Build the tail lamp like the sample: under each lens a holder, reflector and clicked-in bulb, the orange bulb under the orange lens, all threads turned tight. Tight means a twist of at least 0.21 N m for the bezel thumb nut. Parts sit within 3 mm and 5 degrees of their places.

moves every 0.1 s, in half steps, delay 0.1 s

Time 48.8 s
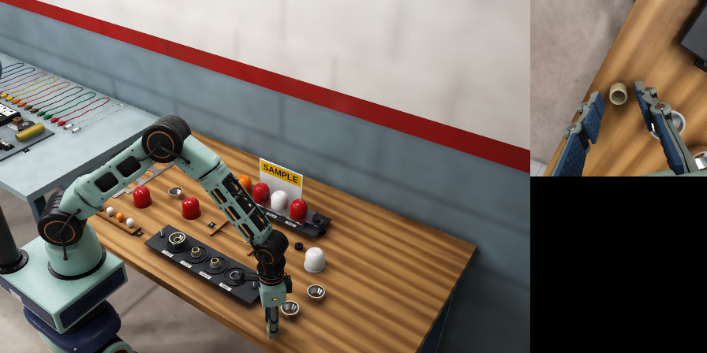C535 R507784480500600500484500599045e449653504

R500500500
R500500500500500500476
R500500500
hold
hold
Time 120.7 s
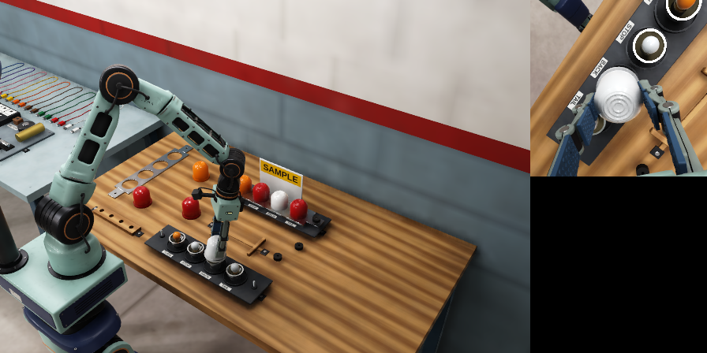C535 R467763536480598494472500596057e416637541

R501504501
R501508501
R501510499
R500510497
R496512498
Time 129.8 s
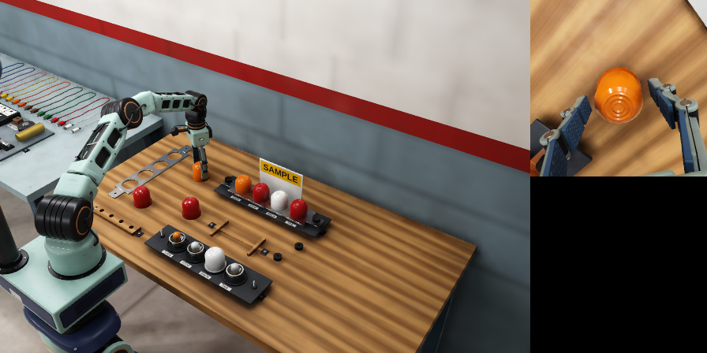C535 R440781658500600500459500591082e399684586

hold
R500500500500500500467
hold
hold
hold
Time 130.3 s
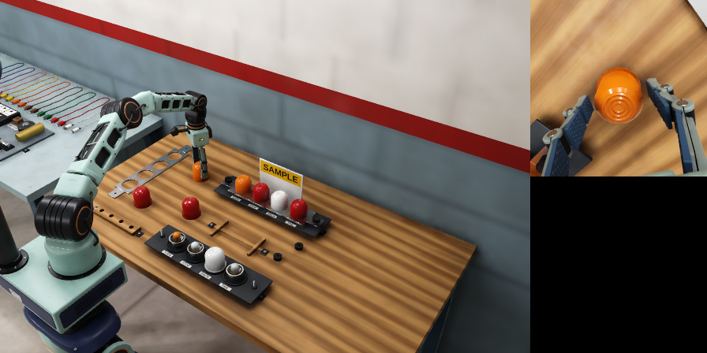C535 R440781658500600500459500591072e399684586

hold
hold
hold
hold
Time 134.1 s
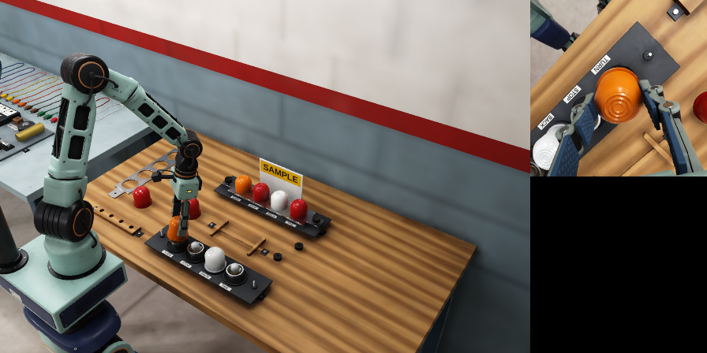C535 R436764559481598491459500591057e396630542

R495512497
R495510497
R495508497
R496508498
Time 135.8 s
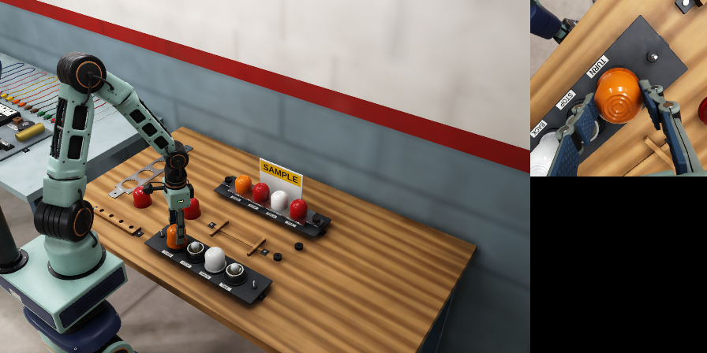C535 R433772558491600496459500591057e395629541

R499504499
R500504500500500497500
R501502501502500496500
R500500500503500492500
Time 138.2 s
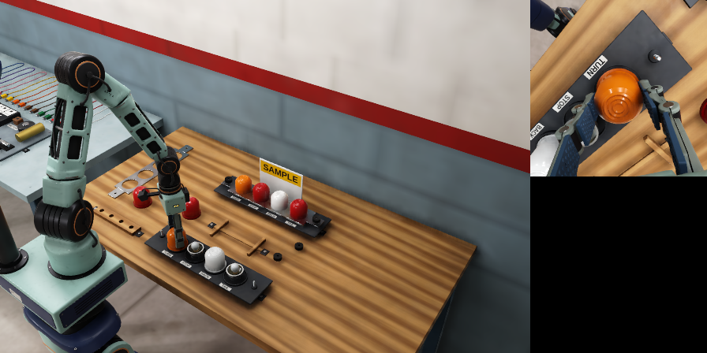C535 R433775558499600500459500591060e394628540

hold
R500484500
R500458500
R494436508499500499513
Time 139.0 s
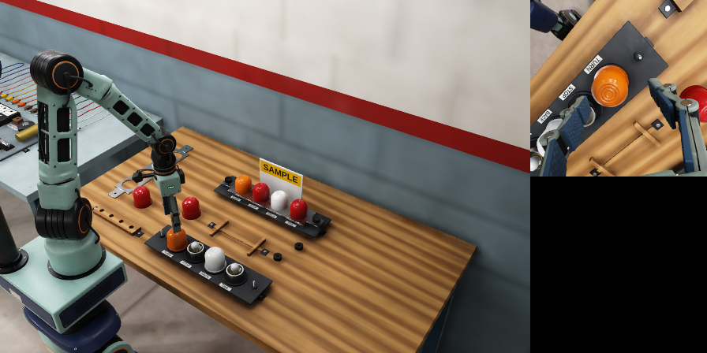C535 R429758563500600499459500591083e385622527

R443492586
R441500587
R441506587
R441512587
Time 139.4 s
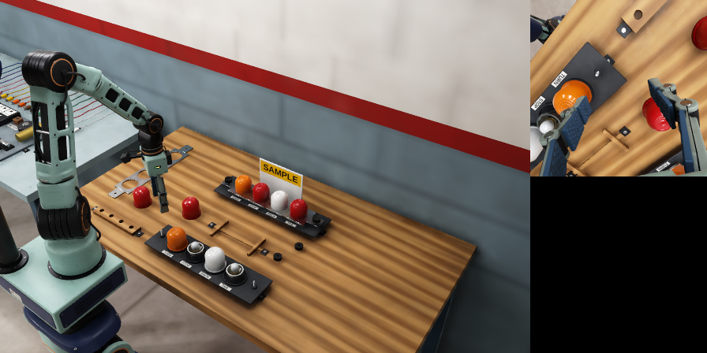C535 R417755581500600499459501591083e380624532

R443514586
R444518585
R444522585
R447526579503500500500e468534555
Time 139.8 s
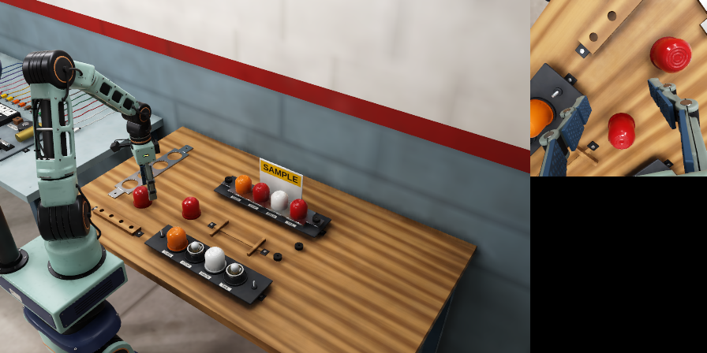C535 R403759602500600499459501591083e373631547

R452528572
R461528559
R472530544
R483524526
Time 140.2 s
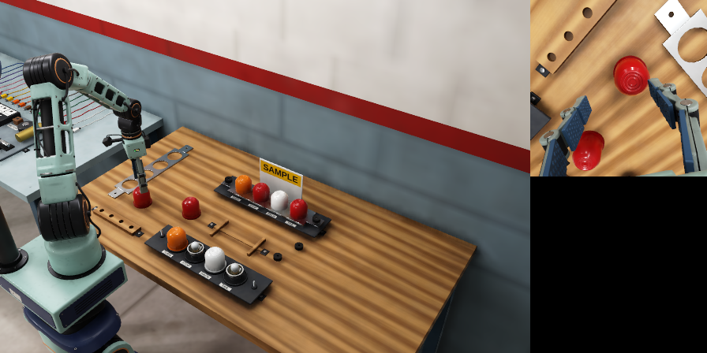C535 R394764616500600499459501591083e368637556

R495512510
hold
hold
hold
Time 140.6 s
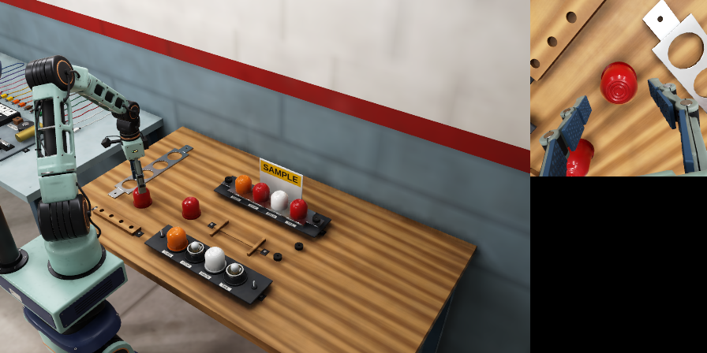C535 R392768619500600499459500591083e367639559

R500516500
R500534500
R500546500
R501546499
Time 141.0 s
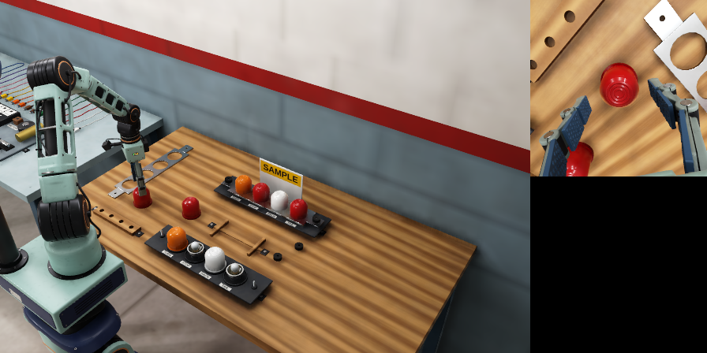C535 R392771619500600500459500591083e368641561

R501538499
R500530500
R500516500
R500506500
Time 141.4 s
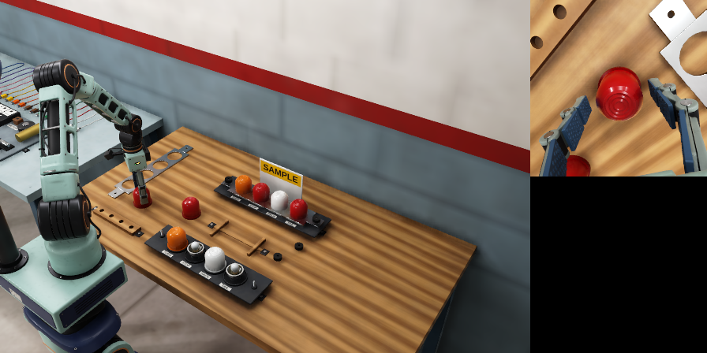C535 R392780619500600500459500591083e368645565

hold
R500500500500500500467
hold
hold
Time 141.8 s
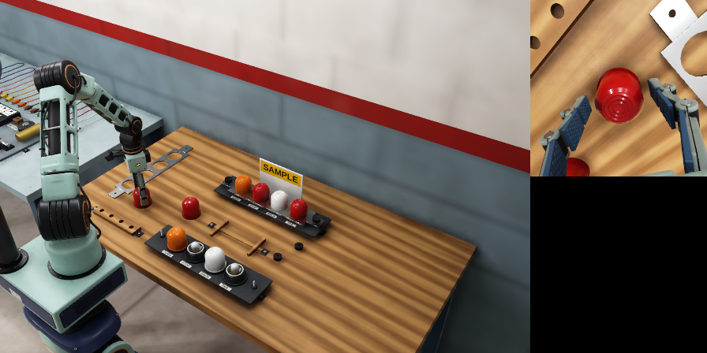C535 R392781619500600500459500591080e368646566

hold
hold
hold
hold
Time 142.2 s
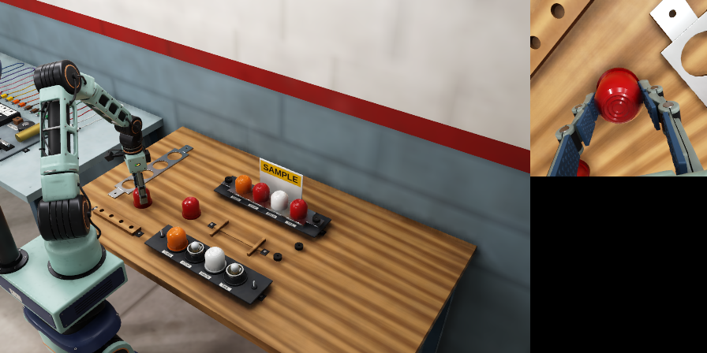C535 R392781619500600500459500591057e368646566

hold
R500500500500500500490
hold
hold
hold
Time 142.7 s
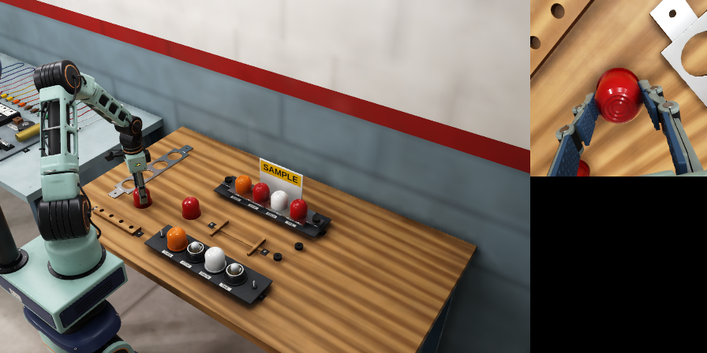C535 R392781619500600500459500591057e368646566

hold
R504474496500502500500
R509448489500504503500
R525434467498504504500
R543434449497506505500
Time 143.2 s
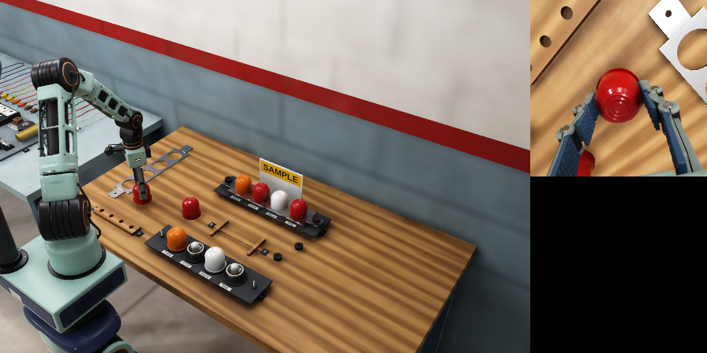C535 R393773618499600500461500592057e369642562

R553440437497508505500
R558452430497508505500
R562462426497508505500
R562468426497506505500
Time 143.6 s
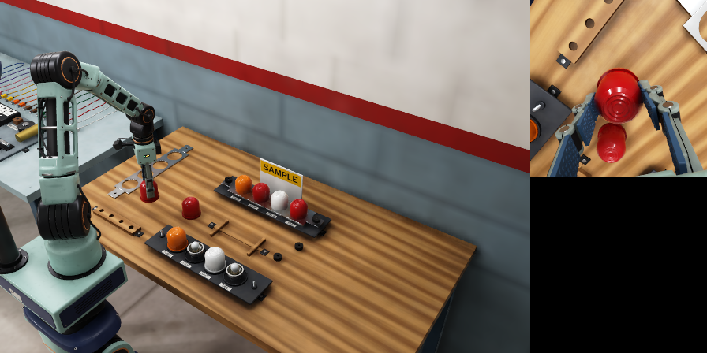C535 R405761603494600499466499594057e376632550

R565472423497506505500
R564476424496508504500
R564480424496508504500
R564484422497508505500e523492477
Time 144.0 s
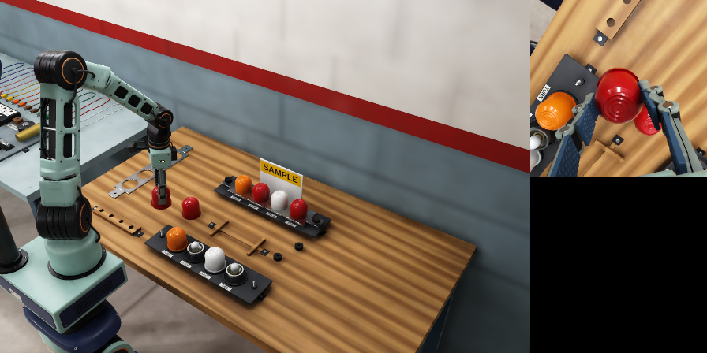C535 R420755586490599498471500596057e383627540

R566486420497508505500
R564490422497506505500
R567492422497506505500
R567496422497508505500
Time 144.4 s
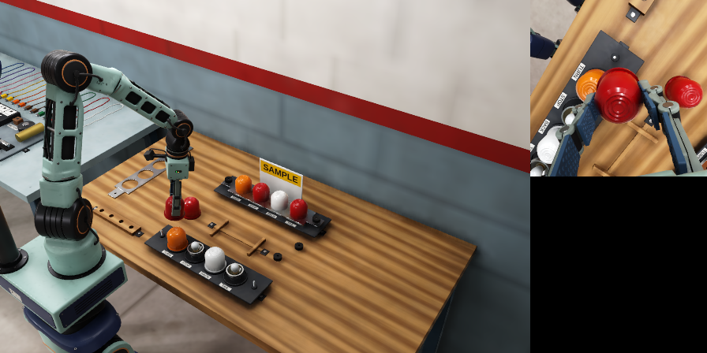C535 R436752566485599497477499597057e390625534

R567502422497508505500
R565510423498508504500
R550526436498506504500
R538540453497504503500
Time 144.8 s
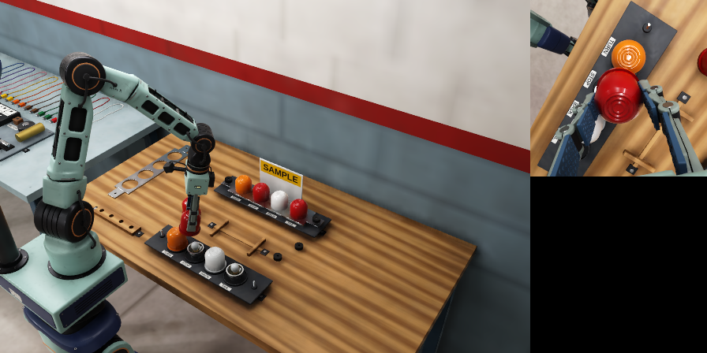C535 R448754552480598497482499598057e397627535

R521544476
R507540493
R500524500
R499506501500502500500
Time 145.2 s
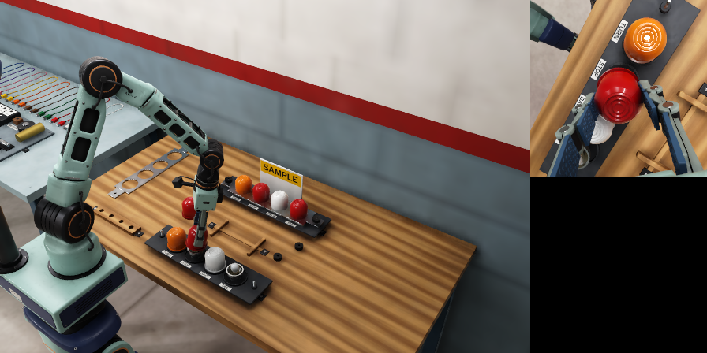C535 R452763547479598496483501599057e405631540

hold
hold
R499500501
R499502501
R499506501503500500500
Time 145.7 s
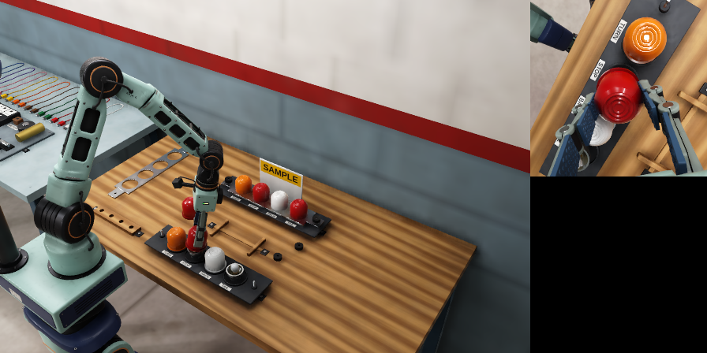C535 R452763547479598496484500599057e406632541

R500510500
R499512499
R494512500
R492510500
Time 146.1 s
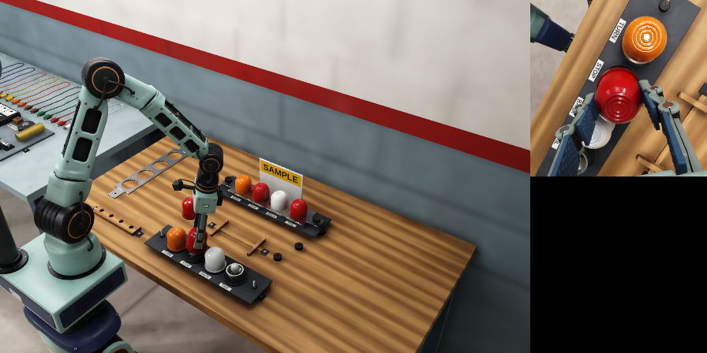C535 R452765547479598498484499599057e407632541

R493510498
R497510500
R496512501500500500500
R493516504503500495500
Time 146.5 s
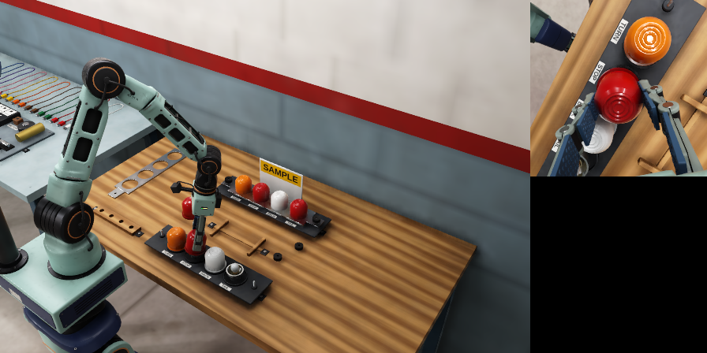C535 R451767546480598496484501599057e407633542

R491518505506500489500
R490522506508498488500
R490524506506498489500
R493518504506500495500
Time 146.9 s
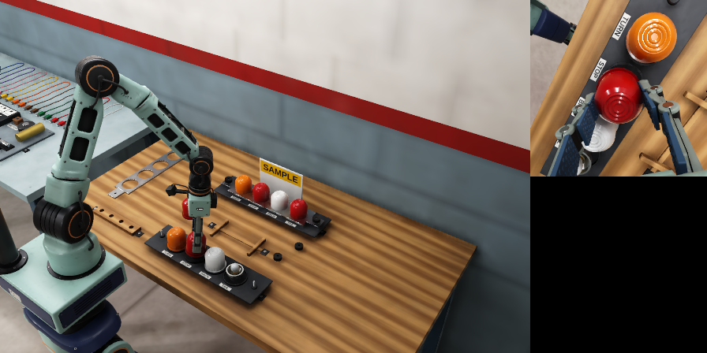C535 R450768546488599497484502599057e403631541

R494506502
hold
hold
R500500500
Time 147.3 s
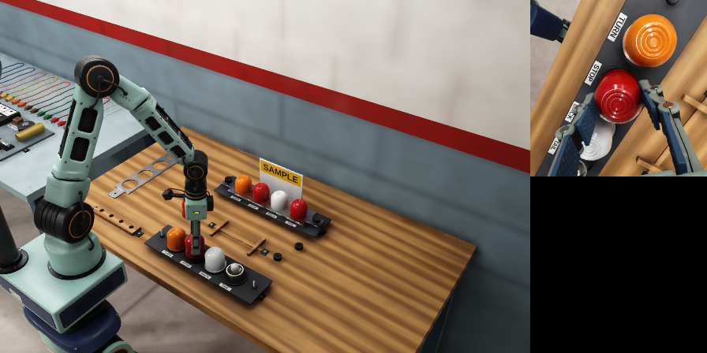C535 R449770547491600499484499599057e404631540

hold
hold
hold
R500500500498500513500e514516522
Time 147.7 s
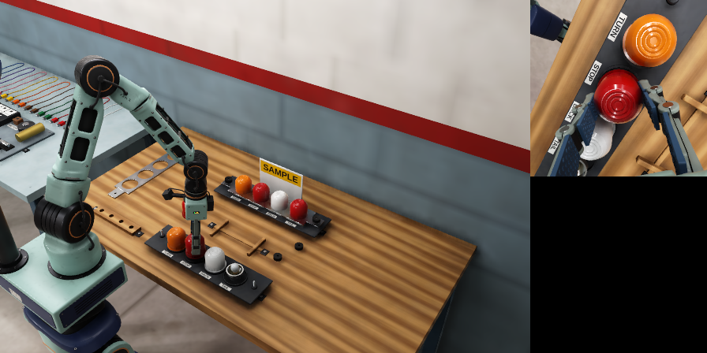C535 R449771547491600499484499599057e404631540

R503502500494500524500
R506502500495500518500
R503500500498500507500
R497498500
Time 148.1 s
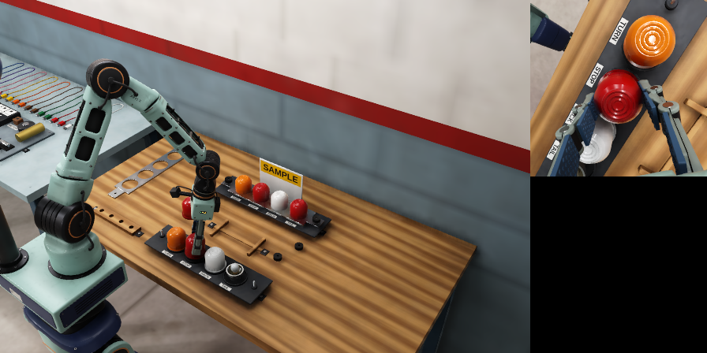C535 R450771547479598496484500599057e408635545

hold
hold
hold
hold
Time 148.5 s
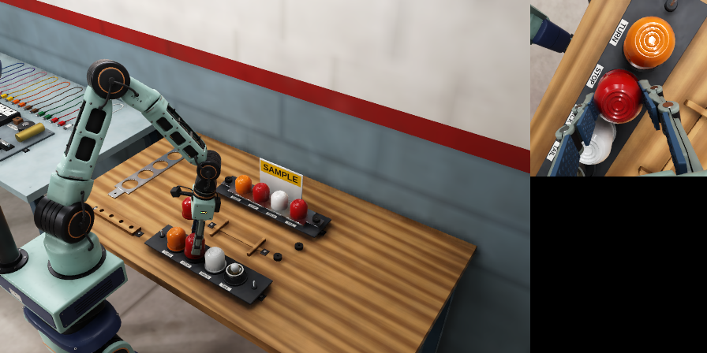C535 R450771547479598496484500599057e408635545

R501506499
R501510499
R501510501501500499500
R501508501
